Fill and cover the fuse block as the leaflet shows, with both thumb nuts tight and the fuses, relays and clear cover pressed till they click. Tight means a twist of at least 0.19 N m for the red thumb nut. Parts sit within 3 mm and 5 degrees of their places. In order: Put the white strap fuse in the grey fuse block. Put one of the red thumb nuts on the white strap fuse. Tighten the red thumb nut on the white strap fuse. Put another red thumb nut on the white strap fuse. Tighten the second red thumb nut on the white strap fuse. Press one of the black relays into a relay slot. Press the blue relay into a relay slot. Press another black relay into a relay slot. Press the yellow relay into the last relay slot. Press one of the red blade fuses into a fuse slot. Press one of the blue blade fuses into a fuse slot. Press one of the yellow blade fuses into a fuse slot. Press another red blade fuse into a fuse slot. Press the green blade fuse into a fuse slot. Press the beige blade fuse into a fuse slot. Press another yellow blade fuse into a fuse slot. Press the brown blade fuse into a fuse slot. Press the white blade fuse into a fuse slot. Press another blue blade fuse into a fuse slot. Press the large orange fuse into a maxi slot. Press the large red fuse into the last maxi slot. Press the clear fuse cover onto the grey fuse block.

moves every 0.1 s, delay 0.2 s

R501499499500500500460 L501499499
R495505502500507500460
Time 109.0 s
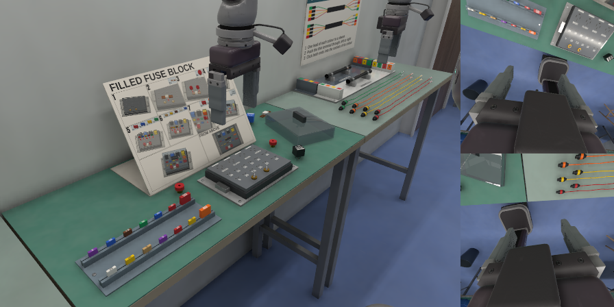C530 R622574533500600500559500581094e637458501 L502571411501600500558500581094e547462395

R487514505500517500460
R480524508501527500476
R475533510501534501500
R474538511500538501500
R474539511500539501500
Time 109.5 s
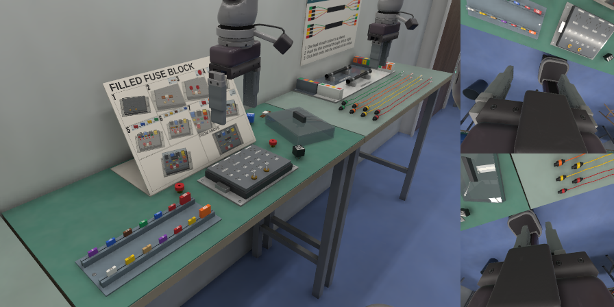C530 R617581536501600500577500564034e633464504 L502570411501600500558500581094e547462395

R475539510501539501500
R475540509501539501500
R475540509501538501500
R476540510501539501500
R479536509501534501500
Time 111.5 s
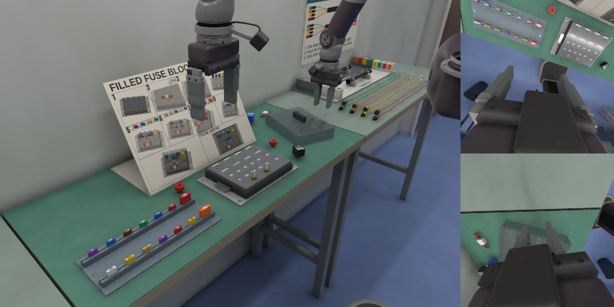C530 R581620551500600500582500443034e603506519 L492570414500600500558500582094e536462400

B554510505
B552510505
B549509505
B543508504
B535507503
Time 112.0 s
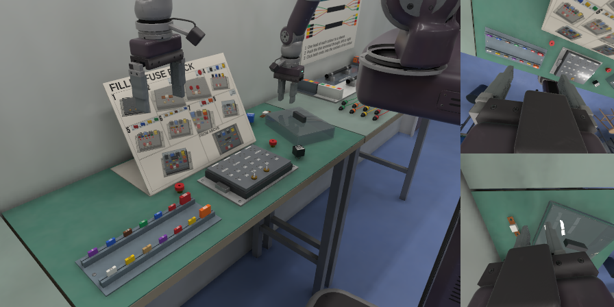C530 R548621563500600500583500445034e574506531 L462571425501600500556500583094e510462410

B524505502
B514502501
hold
hold
hold
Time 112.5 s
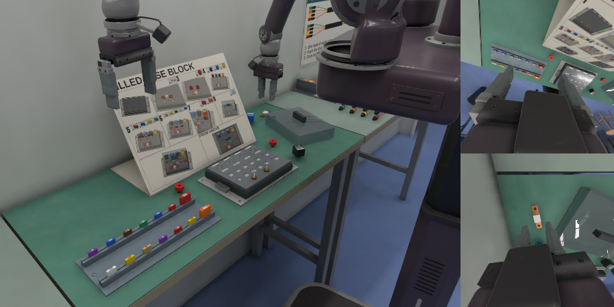C530 R533621568500600500584500446034e558505537 L448571429501600500555500583094e495462415

hold
hold
hold
hold
hold
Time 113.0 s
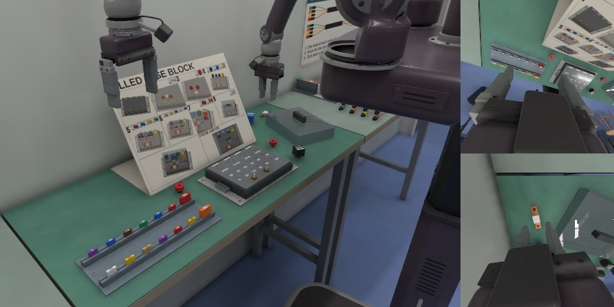C530 R534621568500600500584500446034e558506537 L449571430501600500555500583094e494462416

R500511498500499500500
R498524497500497500500
R498528498
R500525499
R501520499
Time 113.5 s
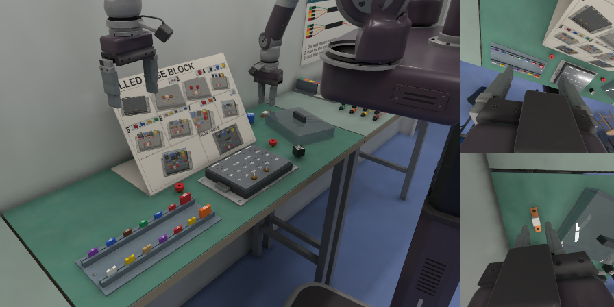C530 R533627568500600500585500448034e557511537 L449570429501600500555500583094e495462416

R501514499
R501507499
hold
hold
R501499500500500500466
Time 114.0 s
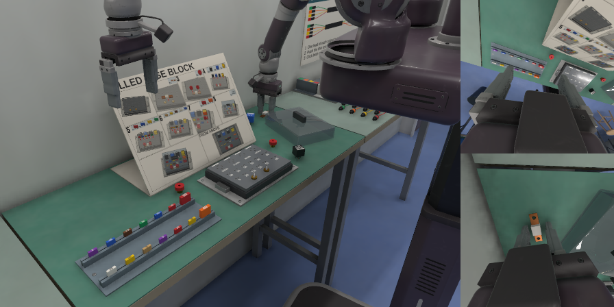C530 R533636568500600500585500448034e557521537 L449570429501600500555500583094e495462416

hold
hold
hold
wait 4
R501498499
hold
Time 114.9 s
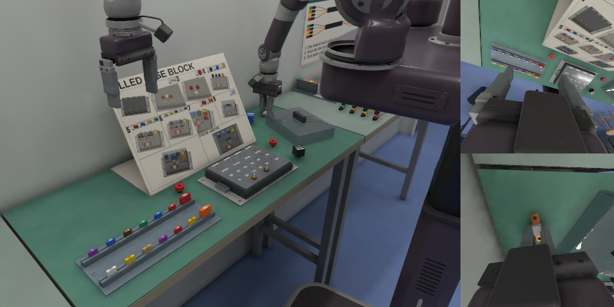C530 R533636568500600500585500448017e557521537 L449570429501600500555500583094e495462416

hold
hold
R500477500
R500458497501500501500
R499464482500501500500
R498480466499502499500
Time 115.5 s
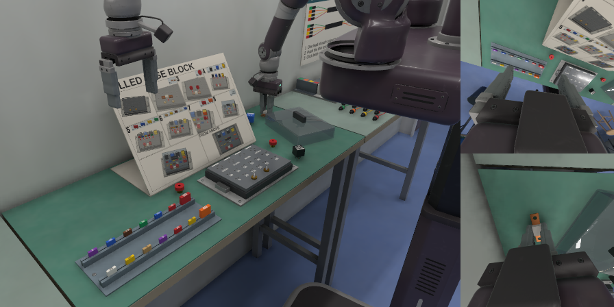C530 R533632568500600500585500448017e557517537 L449571430501600500555500583094e494462416

R496489456499502500500
R495492450499502500500
R495494447499503500500
R495495446499503500500
R495496446500502500500
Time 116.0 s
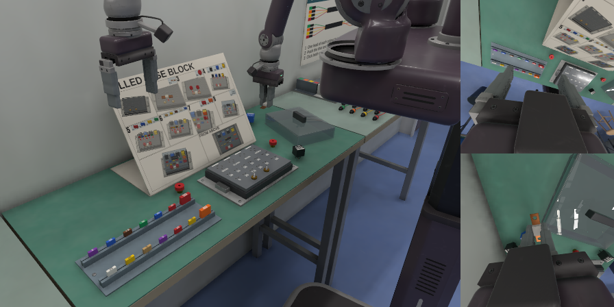C530 R531621550500600501584501445017e552500529 L449571429501600500555500583094e494462416

R496497447500502500500
R496498447499503500500
R496498447499503500500
R496498447499502500500
R496498447499502500500
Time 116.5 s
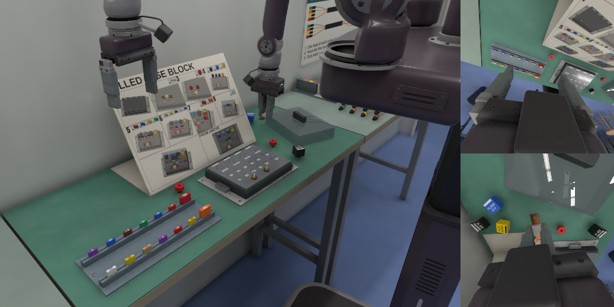C530 R528619524500600501581501441017e543495512 L449571429501600500555500583094e494462416

R496499446499503500500
R496499447500503500500
R496499447500502500500e496501454 Le499501501
R495500447500502500500e501501454
R495500447500503500500e503503454 Le500501500
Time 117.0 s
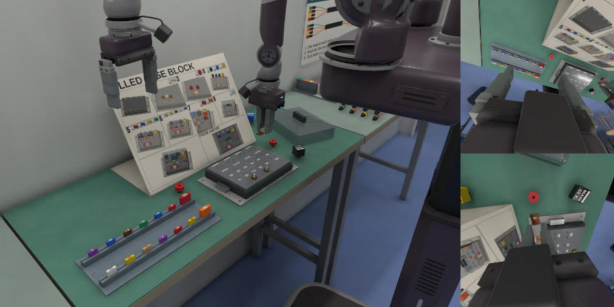C530 R525619492500600500577500437017e536493489 L449571429501600500555500583094e494462416

R495500448500503500500e503502456
R495501447500502500500e504504457 Le498500500
R496502449500502500500
R497504458500502500500
R498505469499502500500
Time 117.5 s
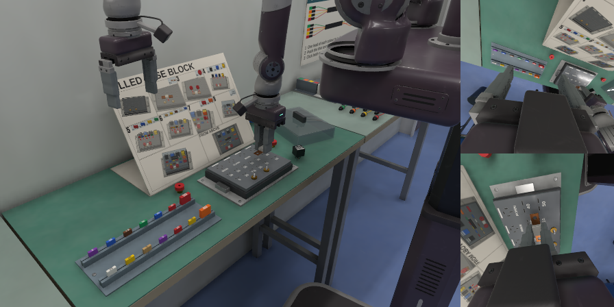C530 R521619463500600501574501433017e537495465 L449571429501600500555500583094e494462416

R500503483
hold
hold
hold
hold
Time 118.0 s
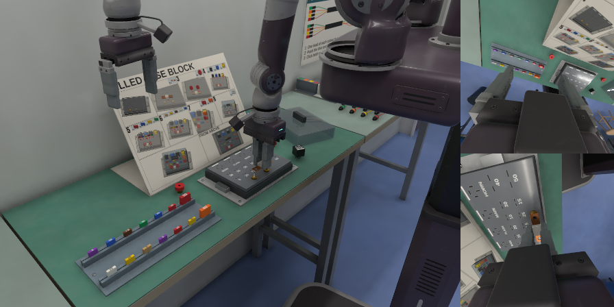C530 R520621449500600501572500431017e538498454 L449571429501600500555500583094e494462416

hold
R500500500
R498501500500500501500
R498502500
R500503500
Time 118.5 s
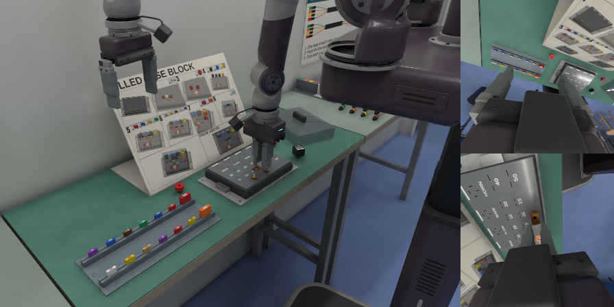C530 R519622449500600500573500431017e538498454 L449571429501600500555500583094e494462416

R501504500
R501505500
R501506500
R501506500
R501504500
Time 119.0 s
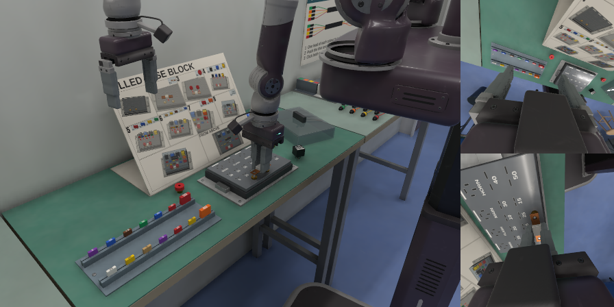C530 R519624449500600501572501431017e538500454 L449571429501600500555500583094e494462416

R501503501
R501502501
R502502500
R502502500
R501502500
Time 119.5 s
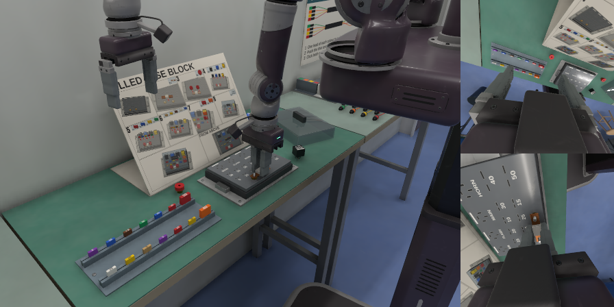C530 R519627449500600500572501431017e537503454 L449571429501600500555500583094e494462416

hold
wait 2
R501501500
R501500500500500500510
R501499500500500500509
hold
